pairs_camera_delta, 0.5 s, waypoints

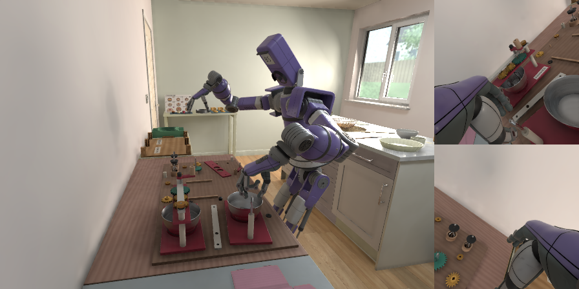R -112 -206 1444, 0 96 28, -98 5 -17, 96, tips 15 -12 123, 21 106 124, 4 106 125, -13 107 122. L 113 156 747, -7 96 26, 99 9 -8, 28, tips 15 -26 124, 24 -69 125, 6 -69 125, -10 -40 66. Base. Camera 542, 0 -96 -28

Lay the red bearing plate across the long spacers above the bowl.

R: position x=+0 y=+0 z=+0 thumb thumb_x=+0 thumb_y=+0 thumb_z=+0 index index_x=+0 index_y=+0 index_z=+0 middle middle_x=+0 middle_y=+0 middle_z=+0 ring ring_x=+0 ring_y=+0 ring_z=+0 | L: position x=+19 y=-55 z=+6 rotation rx=+1.0 ry=-12.5 rz=-4.8 grip=+1 thumb thumb_x=+0 thumb_y=+0 thumb_z=+0 index index_x=+0 index_y=-1 index_z=+0 middle middle_x=+0 middle_y=+0 middle_z=+0 ring ring_x=+0 ring_y=+0 ring_z=+0 | base forward=+0 left=+0 turn_left=+0.0
